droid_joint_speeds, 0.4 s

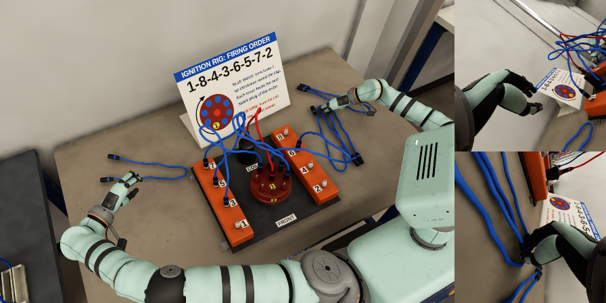R joints 52 53 -37 72 -100 55 84, 650 -264 25, 51 -1 -86, 17 98 9, 12, tips 13 27 104, 20 51 105, 6 51 105. L joints 93 95 -120 57 -114 -96 -85, 524 513 242, 49 -57 -66, -40 52 -75, 22, tips 13 -22 105, 20 -57 105, 5 -57 105. Torso joints 211. Base. Camera 4 460 1052, 52 -22 -83, -43 -90 -3

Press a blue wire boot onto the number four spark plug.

[-0.06, 0.00, 0.01, 0.03, 0.03, -0.01, -0.05, 1.00, -0.002, -0.015, 0.005, 0.001, 0.009, 0.002, 0.000, 0.006, 0.002, 0.00, 0.00, 0.00, 0.00, 0.00, 0.00, 0.00, 0.72, 0.000, 0.000, 0.000, 0.000, 0.000, 0.000, 0.000, 0.000, 0.000, 0.000, 0.000, 0.000, 0.000]
